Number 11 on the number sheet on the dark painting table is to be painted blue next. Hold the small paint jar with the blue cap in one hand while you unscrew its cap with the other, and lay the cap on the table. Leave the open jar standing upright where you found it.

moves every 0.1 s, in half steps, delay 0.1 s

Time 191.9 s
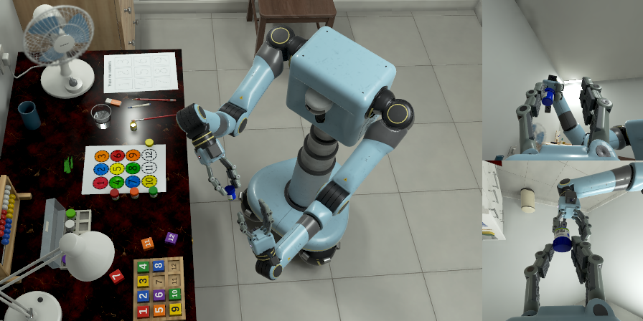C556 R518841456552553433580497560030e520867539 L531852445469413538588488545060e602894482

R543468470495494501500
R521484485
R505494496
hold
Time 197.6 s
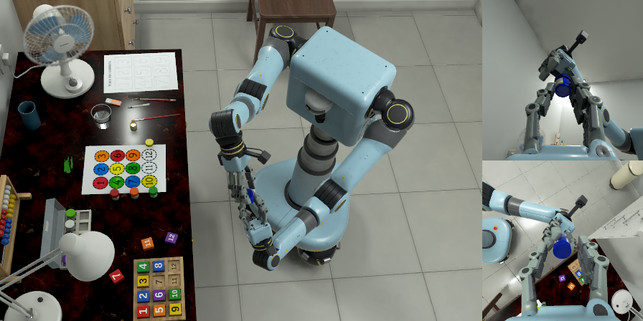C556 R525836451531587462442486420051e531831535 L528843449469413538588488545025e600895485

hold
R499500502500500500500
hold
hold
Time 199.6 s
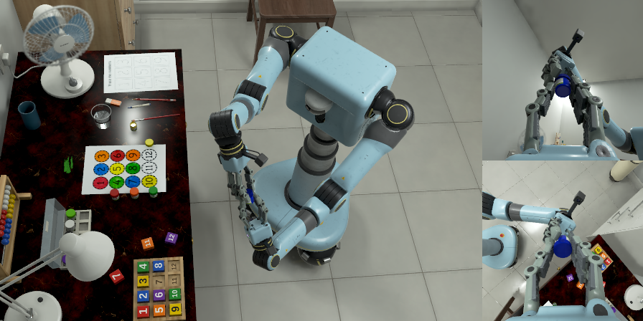C556 R525837452531587463447484417030e530832535 L528843449469413538588489546025e600895485

R502498501478446524500 L501500503501506498500
R502498501474428531500 L501500503507526488500
R502498501470414538500 L500498500515546479500
R502498501466408541500 L500498500519554476500
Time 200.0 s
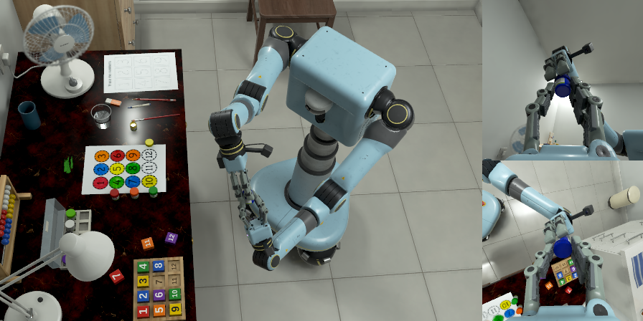C556 R525837452531587462499460408030e530832535 L528843449469413538593480529025e600895485

R501500503468408539500 L499500502519556476500
R501500503469408540500 L499500502518556474500
R503498502469408540500 L500498500518554474500
R505498503469410540500 L500498500519554476500
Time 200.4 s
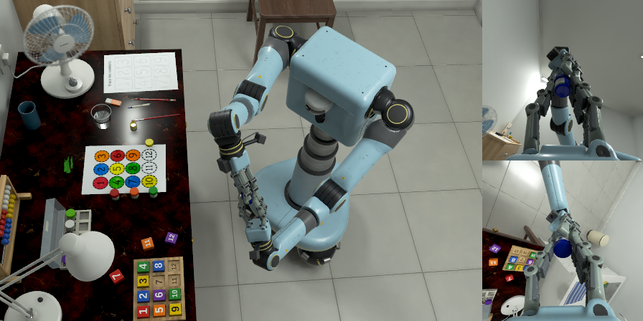C556 R525837452531587462568452444030e530832535 L528843449469413538591462485025e600896485

R503500502469410540500 L499500502519554476500
R503500502469408540500 L497500501518554474500
R503500502468408539500 L498498499518554474500
R505500503468408539500 L500498500517554475500
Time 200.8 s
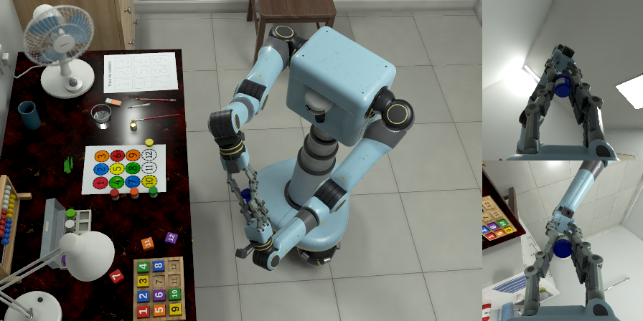C556 R525837452531587462595472513030e530832535 L528843449469412537569452445025e600896485

R505500503469410540500 L497498501519554476500
R503500502469410540500 L497498501519554476500
R506500501470408538500 L499498502519554476500
R504500500469408537500 L499498502518554474500
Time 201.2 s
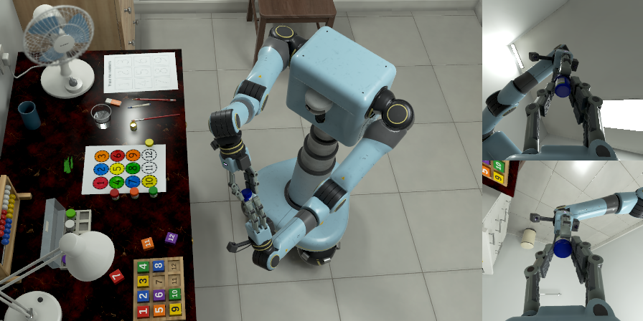C556 R524837452530588463567509574030e530831535 L528843449470412537531454417025e600896485

R504500500468408539500 L499498502517556475500
R504500500468408539500 L499498502519556476500
R504500500468408539500 L498498503519554476500
R504500500468410539500 L500498504516554477500
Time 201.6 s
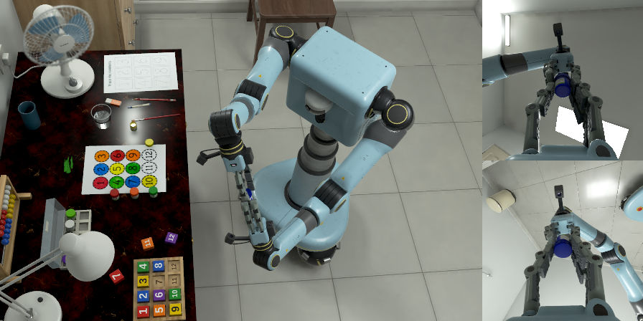C556 R524837452530588463498540592030e530831535 L528843448469412536487466407025e601896485

R504500500468410539500 L498498503516556477500
R504500498466408538500 L498498503517556475500
R503498499470414535500 L500496504516552477500
R502494501480448521500 L499496506510532487500
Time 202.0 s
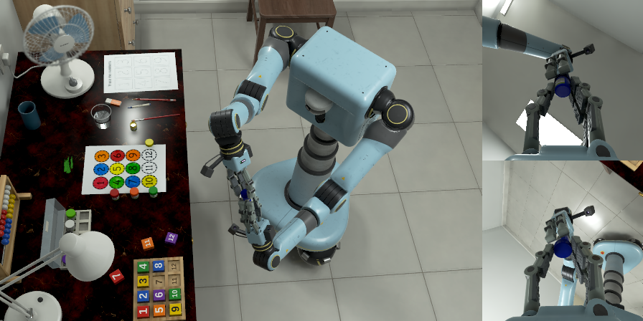C556 R525837452531588463432547556030e530832535 L528843448469412537446485417025e601896485

R502490501491482507500
R499490502 L500500504498502499500
R499490502
R502494501
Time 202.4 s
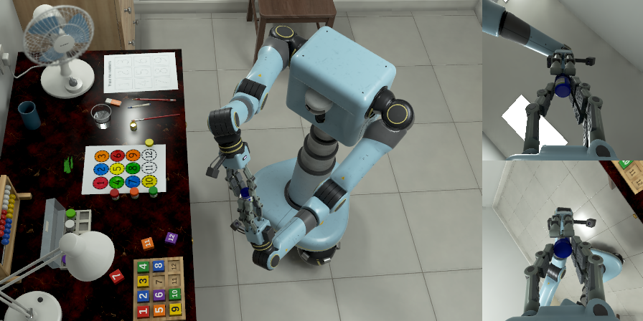C556 R524836453531587463426547549030e530831535 L528843448469412537441487420025e600896485

L500500504
hold
hold
hold
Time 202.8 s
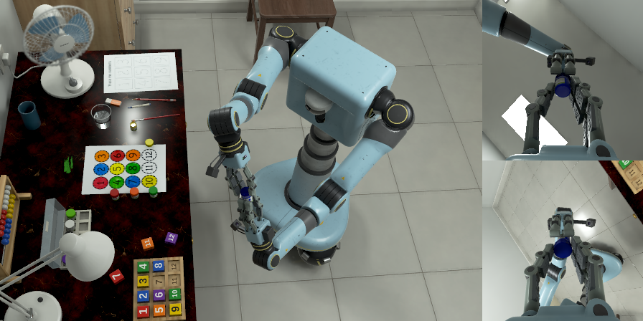C556 R524835453531587463426547549030e530831535 L528843449469412537441487420025e600896485

hold
hold
hold
hold
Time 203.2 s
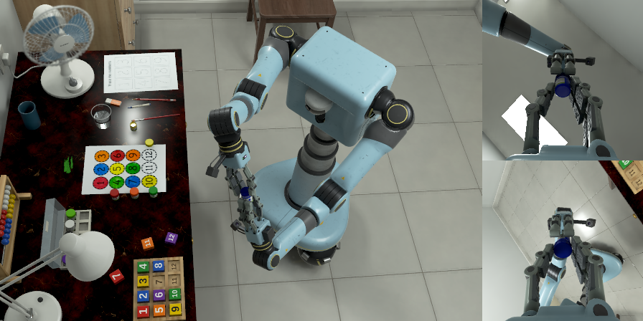C556 R524835453531587463426547549030e530831535 L528843449469412537441487420025e600896485

hold
hold
hold
hold
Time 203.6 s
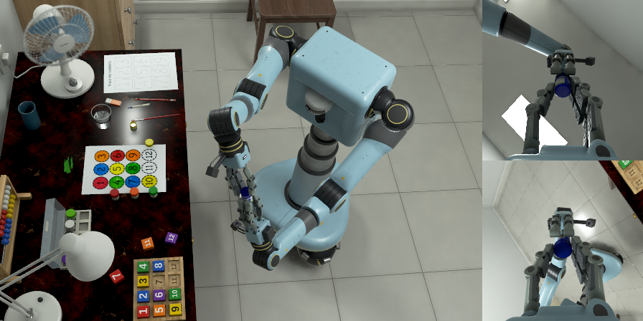C556 R524835453531587463426547549030e530831535 L528843449469412537441487420025e600896485

hold
hold
hold
hold
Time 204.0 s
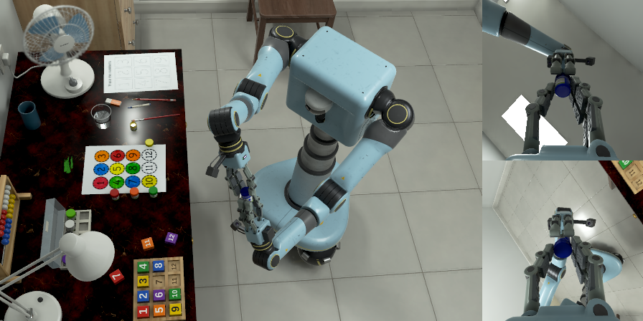C556 R524835453531587463426547549030e530831535 L528843449469412537441487420025e600896485

hold
hold
hold
hold
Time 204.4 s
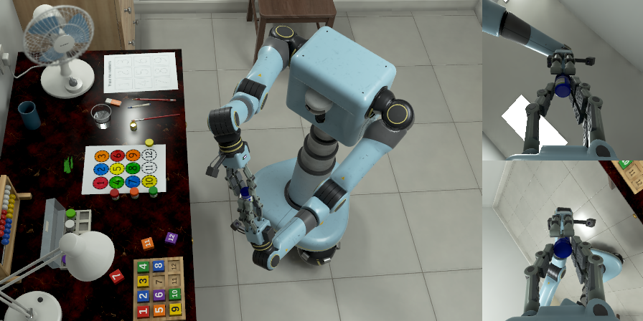C556 R524835453531587463426547549030e530831535 L528843449469412537441487420025e600896485

hold
hold
hold
hold
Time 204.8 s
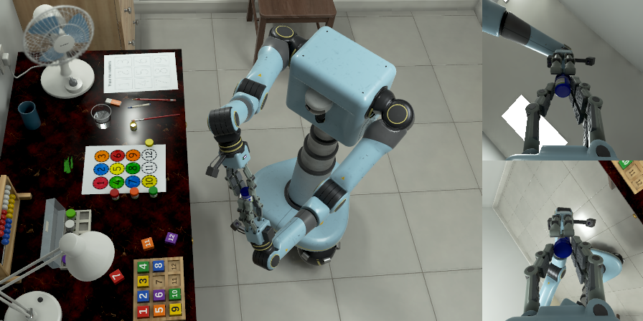C556 R524835453531587463426547549030e530831535 L528843449469412537441487420025e600896485

hold
hold
hold
hold
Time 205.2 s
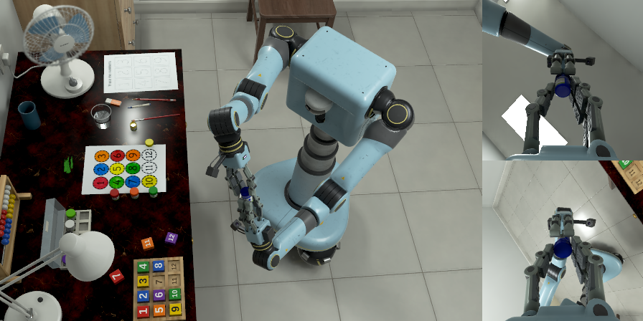C556 R524835453531587463426547549030e530831535 L528843449469412537441487420025e600896485

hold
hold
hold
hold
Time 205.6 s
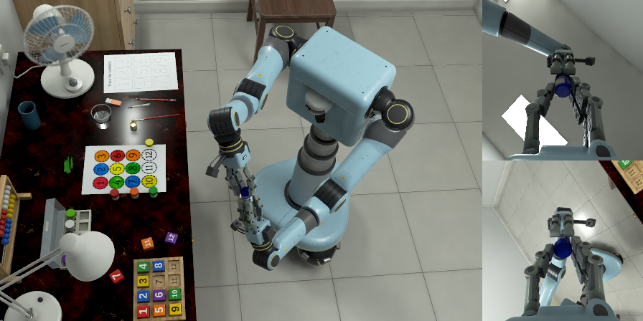C556 R524835453531587463426547549030e530831535 L528843449469412537441487420025e600896485

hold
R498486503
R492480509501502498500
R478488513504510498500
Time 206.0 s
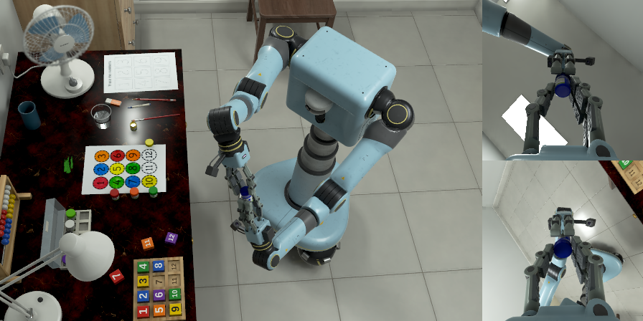C556 R523833454531587463427547549030e529828536 L528843449469412537441487420025e600896485

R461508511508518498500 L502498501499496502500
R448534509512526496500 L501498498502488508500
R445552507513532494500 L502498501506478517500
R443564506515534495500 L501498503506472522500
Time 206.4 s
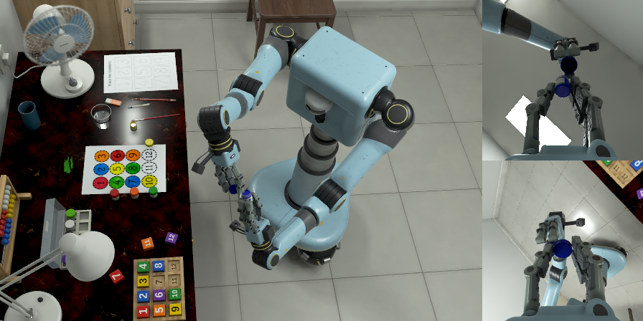C556 R513840455528589464439545565031e526831537 L528843449472410533449485415025e600897487

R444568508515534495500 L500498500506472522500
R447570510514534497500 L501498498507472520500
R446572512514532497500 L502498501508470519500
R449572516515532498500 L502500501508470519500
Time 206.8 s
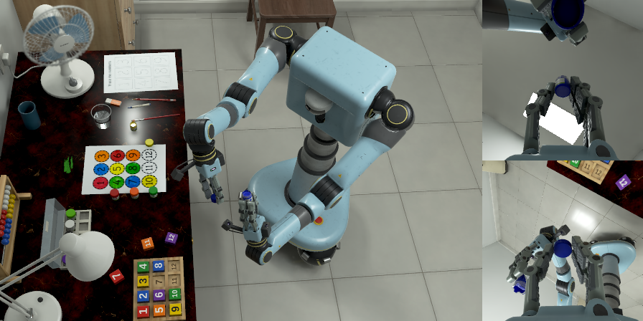C556 R501855457522592468459539583032e521841537 L528843449480405524472482406025e597897490

R451574520515534498500 L502498501509472517500
R452574522515534498500 L500498500509472517500
R453574523515534498500 L500500500510470515500
R454576526514534499500 L502498501508470514500
